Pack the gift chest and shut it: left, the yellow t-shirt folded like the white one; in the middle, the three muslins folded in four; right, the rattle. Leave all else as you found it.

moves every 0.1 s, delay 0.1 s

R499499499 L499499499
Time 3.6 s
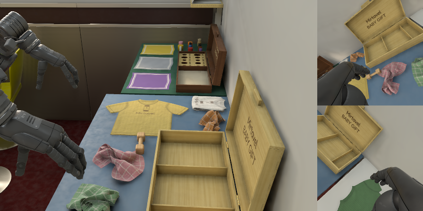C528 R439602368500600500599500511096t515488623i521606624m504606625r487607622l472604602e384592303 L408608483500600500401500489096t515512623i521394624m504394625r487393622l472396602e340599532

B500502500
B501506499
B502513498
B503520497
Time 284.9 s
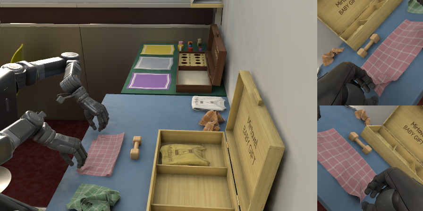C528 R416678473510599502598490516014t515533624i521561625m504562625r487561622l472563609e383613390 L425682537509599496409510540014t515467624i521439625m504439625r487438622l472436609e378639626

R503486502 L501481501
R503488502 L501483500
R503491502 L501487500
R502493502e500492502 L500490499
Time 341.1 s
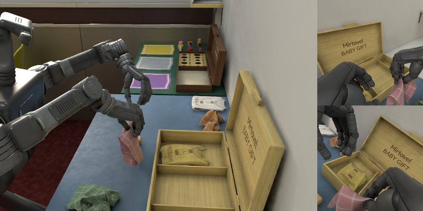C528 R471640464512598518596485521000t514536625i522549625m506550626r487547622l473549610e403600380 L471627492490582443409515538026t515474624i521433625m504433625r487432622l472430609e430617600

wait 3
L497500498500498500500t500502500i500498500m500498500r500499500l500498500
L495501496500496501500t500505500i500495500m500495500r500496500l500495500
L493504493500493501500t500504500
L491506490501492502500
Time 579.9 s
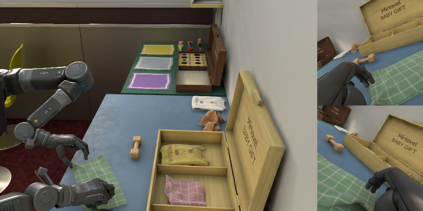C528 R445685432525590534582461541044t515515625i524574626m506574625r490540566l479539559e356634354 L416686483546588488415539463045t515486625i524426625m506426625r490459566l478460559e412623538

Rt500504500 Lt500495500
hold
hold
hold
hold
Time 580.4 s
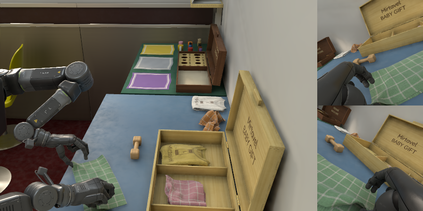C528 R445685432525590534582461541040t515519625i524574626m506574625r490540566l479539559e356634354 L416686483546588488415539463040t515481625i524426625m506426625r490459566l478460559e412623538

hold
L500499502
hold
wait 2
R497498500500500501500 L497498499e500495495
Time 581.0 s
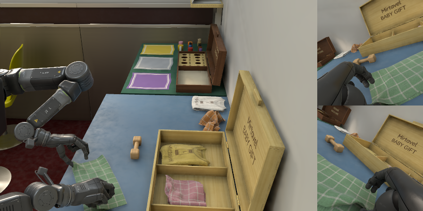C528 R445685432525590534582461541040t515519625i524574626m506574625r490540566l479539559e356634354 L416685483546588488415539463040t515481625i524426625m506426625r490459566l478460559e412622538

R494497499 L494497498499500501500e499494493
R490495497499500502500 L490495496499500502500e500494494
R488492496498500504500 L488492495498500504500e499496496
R486488496498500505500 L486488494498500505500e499493496
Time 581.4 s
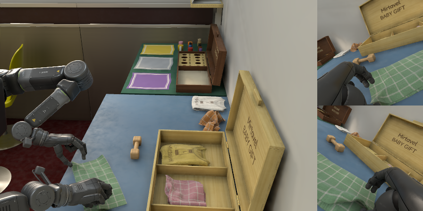C528 R442684430522592533584464542040t515519625i524574626m506574625r490540566l479539559e354632353 L413684481543589486414536463040t515481625i524426625m506426625r490459566l478460559e412620536

R486484495497500506500 L486484495498500506500e499492500
R489480496496500507500 L489481496497500507500e499490506
R493479499496500507500 L493480499497500507500e499488512
R497478501497500506500 L497478500497500506500e498481514
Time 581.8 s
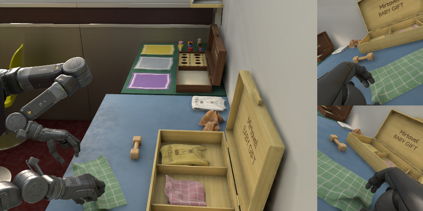C528 R437677428514595529587474543040t515519625i524574626m506574625r490540566l479539559e352627352 L408677479534592483411526462040t515481625i524426625m506426625r490459566l478460559e411616538

R498477501497500506500 L498477501497500506500e494474512
R498478501497500506500 L498479500497500506500e494477512
R499481501498500505500 L499481500498500505500e494477512
R500486501498500503500 L500486501499500503500e494482507
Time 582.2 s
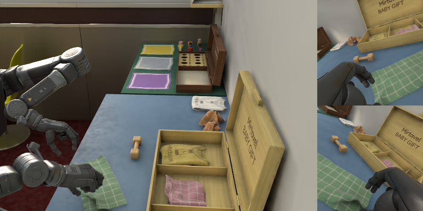C528 R436669428507596526588482544040t515519625i524574626m506574625r490540566l479539559e353623353 L407669479528594479410518461040t515481625i524426625m506426625r490459566l478460559e410608542

R500489501499500502500 L500490501499500502500e495484506
L499494501
R499498501
hold
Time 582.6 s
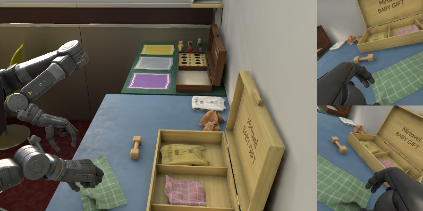C528 R436666428504597525589485544040t515519625i524574626m506574625r490540566l479539559e354621354 L407666479525594479409515461040t515481625i524426625m506426625r490459566l478460559e408602544

hold
R497498501500501500500t500495500i500505500m500505500 L502498501500502500500t500505500i500494500m500494500
R495497501500503500500t500490500i500510500m500510500 L506498502500504500500t500510500i500490500m500489500
R493497502501506501500 L511497503500507501500
R491496503502508502500 L515497504500509501500
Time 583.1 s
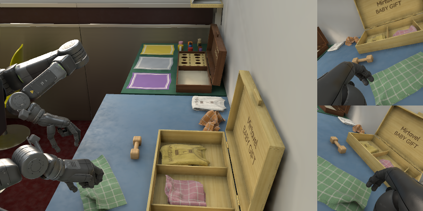C528 R435666428505597525590485541054t515512625i524582626m506581625r490540566l479539559e353621353 L409666479524595478408515464055t515488625i524418626m506418625r490459566l478460559e408602546

R489496503502510502500 L519496503500512501500
R488496503502511502500 L522496502500514501500
R488496504502512503500 L523496502499515501500
R489496505502512503500 L522496502499515502500e491504531
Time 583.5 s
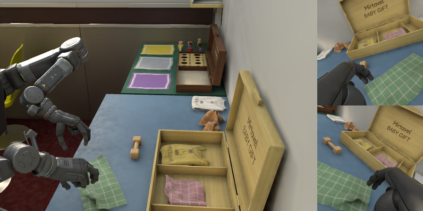C528 R430664429505596527596488525060t515509625i524584626m506584625r490540566l479539559e350621352 L419664480517595474402513484060t515491625i524416625m506415625r490459566l478460559e405604563

R490496505502512502500e499497500 L520497501499514502500
R490497505502513501500e499496500 L519497500499514501500
R492498505502513501500 L518498500499515501500
R493499506502512501500 L517498500500515501500
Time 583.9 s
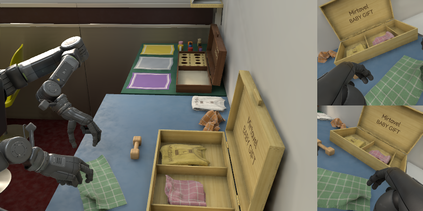C528 R427663431509595529599489506060t515509625i524584626m506584625r490540566l479539559e350620352 L427664479508595470401510505060t515491625i524416625m506415625r490459566l478460559e402606573

R495499507501512501500 L516499500500515501500
R496499508501512501500 L516500498499514501500
R496500510501512501500 L515500496498514501500
R496501511501512501500 L514500495499515501500e499504503
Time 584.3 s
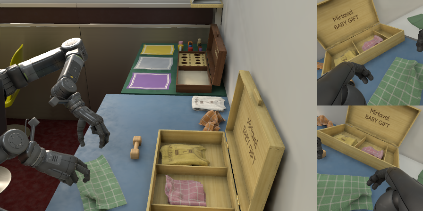C528 R426664434512595529599491488060t515509625i524584626m506584625r490540566l479539559e354619354 L434664478500595469404508526060t515491625i524416625m506415625r490459566l478460559e400609578

R496501512501512500500 L514500494499515500500e500502501
R497501512501513500500 L513501493499514500500e502503498
R497501513501513501500 L512502493499514501500e503505497
R498500514501512501500 L511501492499514501500e504505495
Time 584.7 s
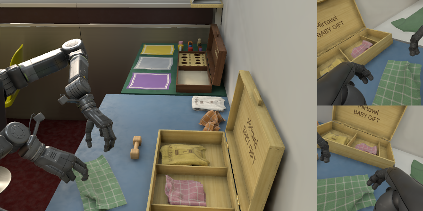C528 R425665438517594528596491472060t515509625i524584626m506584625r490540566l479539559e360618357 L439665475493595469410508544060t515491625i524416625m506415625r490459566l478460559e400610578

R498502514501512500500 L510502492499515501500e505506493
R498504513500513500500 L509503492499515501500
R499502511500513500500 L508501492499515500500
R499502511501513501500 L506503493500515500500
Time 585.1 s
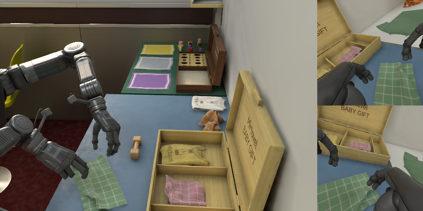C528 R424666443521594526589492455060t515509625i524584626m506584625r490540566l479539559e371615365 L443666472484594470422507562060t515491625i524416625m506415625r490459566l478460559e402613575

R500503511501513501500 L505503493500515500500
R500504511501514500500 L504503492500515501500
R500505511501514500500 L504504492500515501500
R500505510501514500500e521499527 L504506491500515500500
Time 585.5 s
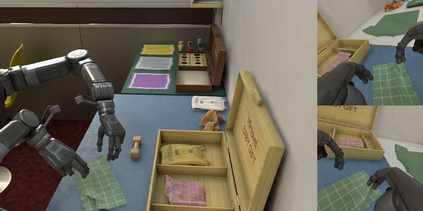C528 R425668448526594523577494436060t515509625i524584626m506584625r490540566l479539559e383614376 L445668468476594475439506579060t515491625i524416625m506415625r490459566l478460559e407622569

R501507510500514500500e520498525 L503508491500515500500
R501508509500514500500 L502509491500514500500
R500511509500514501500e517500526 L501510492500514500500
R500514508500513500500e515497527 L500513493500514500500
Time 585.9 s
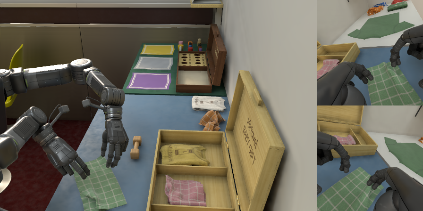C528 R426672452530594517562495422060t515509625i524584626m506584625r490540566l479539559e390614387 L447672465471594480457505590060t515491625i524416625m506415625r490459566l478460559e410629562

R501519507500512500500e513495526 L498519493500512500500
R501524506500510500500e512499523 L498525494500510500500
R500521504500507500500e509501518 L498522496500507500500
R500516502500504500500e505500512 L498516498500504500500
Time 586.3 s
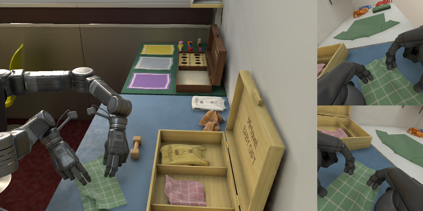C528 R426681454532594513550495414060t515509625i524584626m506584625r490540566l479539559e395613397 L446681462468593485471505595060t515491625i524416625m506415625r490459566l478460559e411636556

R500507501 L498506499500502499500
R498502501500501500500
R498500500 L499501500
hold
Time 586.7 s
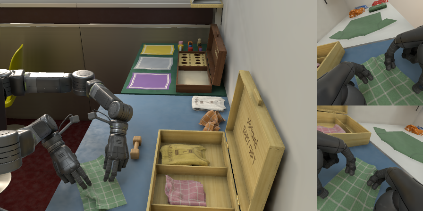C528 R426683454532594512548495413060t515509625i524584626m506584625r490540566l479539559e396613398 L446683462468594485473506596060t515491625i524416625m506415625r490459566l478460559e411637555

hold
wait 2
R499499499
hold
hold
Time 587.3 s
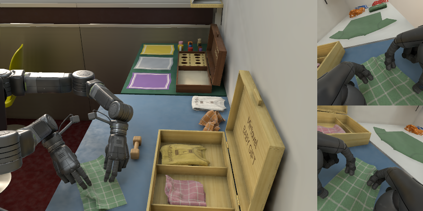C528 R427683454532594512548495413060t515509625i524584626m506584625r490540566l479539559e396613398 L446683462468594485472506596060t515491625i524416625m506415625r490459566l478460559e411637555

hold
R499503501 L499503500
R499508501 L499508500501500500500
R499510501501500499500 L499510500
R499509500 L499508500
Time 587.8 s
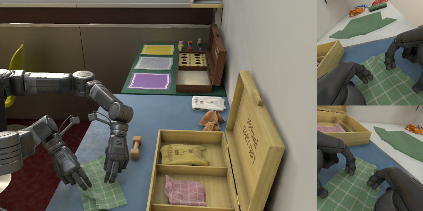C528 R427686454532594512548495413060t515509625i524584626m506584625r490540566l479539559e396615399 L446686462468594486472505596060t515491625i524416625m506415625r490459566l478460559e411638554

R499505500 L498505500
hold
hold
hold
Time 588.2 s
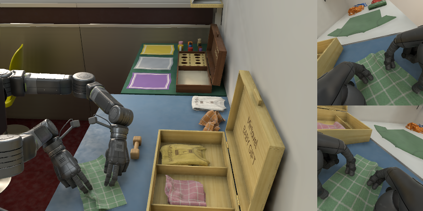C528 R427688454533593513548495413060t515509625i524584626m506584625r490540566l479539559e396616399 L446688462468594486472505596060t515491625i524416625m506415625r490459566l478460559e411639554

hold
hold
L499498499
hold
hold
L499499500
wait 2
R499501500 L499500500
R499502500 L499502500
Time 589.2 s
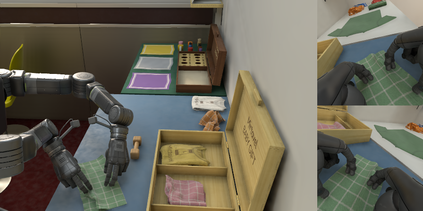C528 R427688454533594513548495413060t515509625i524584626m506584625r490540566l479539559e396616399 L446688462468594486472505596060t515491625i524416625m506415625r490459566l478460559e411639554

R499503500 L499503500
R499503500 L499502500
R499503500 L499502500
L499503500
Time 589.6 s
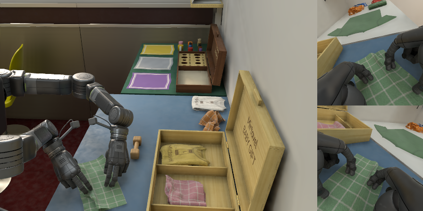C528 R427688454533593513548495413060t515509625i524584626m506584625r490540566l479539559e396617399 L446689462468594486472505596060t515491625i524416625m506415625r490459566l478460559e411640554

Rt500500499
hold
hold
hold
Rt499506500i500496499m500495500 Lt499494500i500505500m500505500
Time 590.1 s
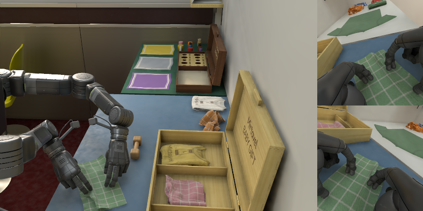C528 R427689454533593513548495413060t515509624i524584626m506584625r490540566l479539559e397617399 L446689462468594487472504596061t515491624i524416625m506415625r490459566l478460559e411640553

L498502501
R499503500t499506501i500495500 Li500505500m500505500
Rt499505500i500495500m500495500 L499502500t499495500i500505500m500505500
R499502500499500500500i500495500 L499502500499500500500i500505500m500505500
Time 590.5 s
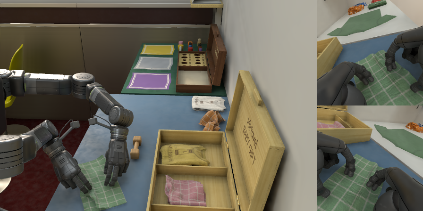C528 R427689454533593513548495413050t516514624i524578625m507580625r490540566l479539559e397617399 L446689462468594487472504596051t516488625i524422626m506421625r490459566l478460559e411640554

Rt499504500i500495500m500495500 L499502500498500500500t499496500i500505500m500505500
R499502500498500500500t499504500i500496500m499495500 Lt499495500i500505500m500504500
Rt499504500i500496500 L499502500498500500500i500505500m500504500
R499503499498500499500t499504500i500496500m500496500 L499502500498500499500t499495500i500506500m500504500
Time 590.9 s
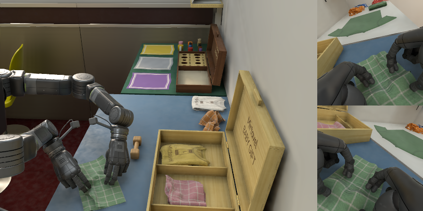C528 R426689454533593512548494413042t517517624i524573625m506575625r490540566l479539559e397617399 L446689462468594485472506596044t516486625i524428626m506426625r490459566l478460559e411640554

R499503498498500499500t498504500i500496500m500496500 L499502500498500499500t499495500i500506500m500504501
R498502499497500499500t498504500i500496500m500496500 L499502500498500499500t498494500i500506500m500504501
R499502499497500499500i500496500m500496500 L499503500497500499500t498494500i500506500m500505500
R499503499497500499500t497504500i500496500m500496500 L499503500497500499500t498494500i500506500m500506500
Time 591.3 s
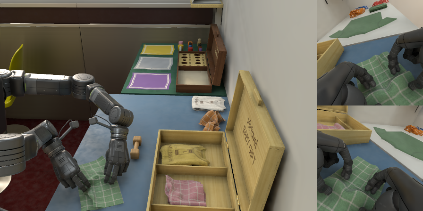C528 R426689454535593510548491413033t518521624i524568625m506570625r490540566l479539559e397617401 L446688462469593483472508596035t517483625i524436626m506431626r490459566l478460559e410641555

R499503499497500499500i500496500m500496500 L499503501497500499500t498494500i500506500m500506500
R499503499497500499500t497504500i500496500m500496500 L499503500497500499500t498493500i500506500m500506500
R499503499496501499500t497503500i500496500m500496500 L500502500496500499500t497493500i500506500m500506500
R499502499497501499500t497503500i500496500m500496500 Lt497493499i500506499m500506499
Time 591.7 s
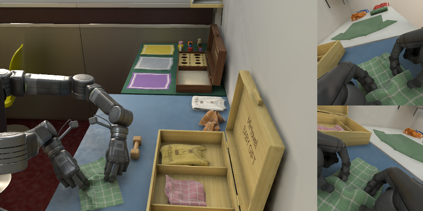C528 R426688454537593506548487413023t518525624i524562625m506564625r490540566l479539559e398617403 L446688462470593479472513595019t518476625i524444626m506440626r490459566l478460559e410643557

R499503499498500499500t497503500i500496500m500496500 L499503500t497493499i500507499m500506499
Rt497503500i500496500m500496500 Lt497494500m500506500
R499502498t497503500i500495500m500496500 Lt498495500i500505499m500505500
Ri500495500m500495500 Lt498495500i500504499m500505500
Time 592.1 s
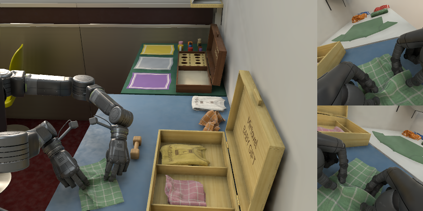C528 R426689454538592505548486413014t518530624i524557625m506560625r490540566l479539559e398617404 L446688462470593477472514595006t517469625i524450625m506447626r490459566l478460559e409644557

Rt497503501i500495500m500495500 Lt498493500m500506500
R499503499i500495500m500495500
Rt498504500i500495500m500495500 Lt499490497i498503499m499504498
Rt498506500i499494499m500494500 Lt500477492i496510496m498510495r500500497l500500498
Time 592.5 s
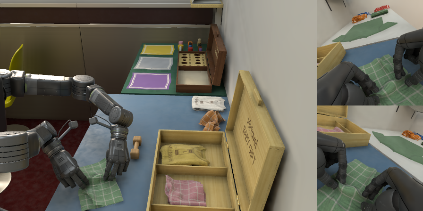C528 R426688454538592505548485413008t517531625i524553626m507555626r490540566l479539559e398617404 L446688462470593477472515595002t517467626i525451625m507450626r490459566l478460559e409644557

Rt498507499m500494499 Lt502467485i494516493m498515491
Rt498504499i499497499m499498499 Lt503464484i493517492m499516491r500500497l501500497
Rt499517495i497491497m499492496r500500499l500500499 Lr500500497
Rt501529489i495485494m498486493r500500497l501500497 Lt504464483l501499498
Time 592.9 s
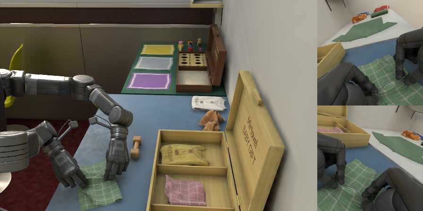C528 R426688454538592505548485413004t517532625i524550626m506553626r490540566l479539559e398617404 L446688462470593477472515595000t516466625i525452625m506452625r490460562l479460556e409644557

R499503499t502536484i494482492m498483491 L499502500r500500497l501499498
R498501499r500500497l501501497e500497502 L499500500t503463483l500500498
R498498500r500500497e500491504 L499496500r500499497l500500498
R498493500r500500497l500500498e498483505 L499491501m498516490l500500498
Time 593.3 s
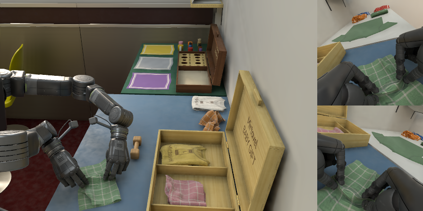C528 R426688454538592505548485413000t516536625i524549625m506548624r490540562l479540555e398615404 L446688462470593477473514595000t516466625i525453625m506452625r490459559l479460554e410644557

R498487500t503534484m498487492r500500497l500500498e497483502 L499485501t502468486i494513494m498514492r500499497l500499498
R498480500l500500498e494475503 L499478501t501476491i495510496m499510495l500499498
R498479500r500501497l500501498e493474504 L498479500t500480494i496508497m499508496r500499498
R500476500l500501498 L500476500t500479493l500499499
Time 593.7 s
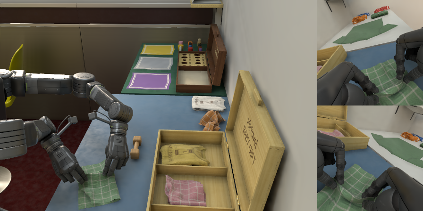C528 R426681454538592505548485413000t516536624i524548625m507548624r490540558l479540553e396605406 L446680462470593477472514595000t516466625i523452625m508452626r490458556l478459551e409639558

R499479500 L499480500r500498499
R499479500r500501499l500501499 L500479500
R499478500 L500478500
R499481500r499501499l500501499 L499480500
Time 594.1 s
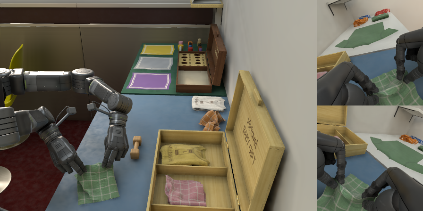C528 R426672454537593505548485413000t516536624i524548625m507548624r490541557l478541551e393599404 L446672462470593477472514595000t516466625i524452625m508452626r490457555l478458551e410635558

R499483500r499501499e492483501 L499484500
R499489500r500502499e492481504 L499489500
R499492500e494487503 L499493500
Rr500501500e497493501
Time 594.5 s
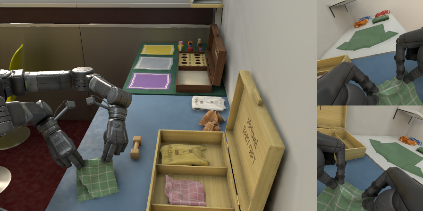C528 R426668454537593505548485413000t516536624i524548625m507548624r490543556l478542551e391594405 L446667462470593477472514595000t516466625i524452625m508452626r490457555l478458551e411634558

L499499500
hold
hold
hold
L499499500
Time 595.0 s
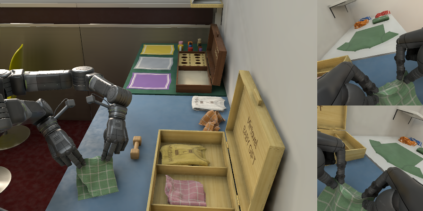C528 R426667454537593505548485413000t516536624i524548625m507548624r490543556l478542551e390592405 L446667462470593477473514595000t516466625i524452625m508452626r490457555l478458551e411633558

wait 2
R498496500 L499496500
R499491499 L499491500
R499485499500500501500 L500485501
R499480500501500501500 L500481500e500487498
